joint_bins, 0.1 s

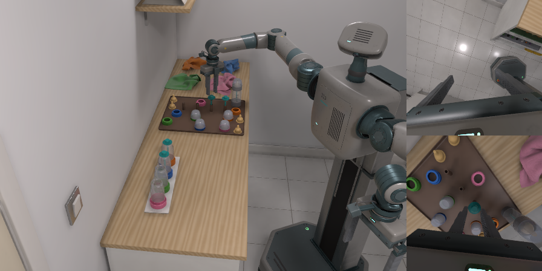R joints 82 104 -86 97 -89 85 -112, 329 -738 132, 0 0 -100, -97 -26 0, 39. L joints 9 104 1 114 108 -94 24, 405 546 292, 0 0 -100, 0 -100 0, 128. Torso joints 742. Base. Camera 1032 979 1111, -29 -77 -57, -94 35 1

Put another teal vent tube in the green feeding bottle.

127 128 126 128 128 124 128 78 128 128 128 128 128 128 128 255 128 128 128 128
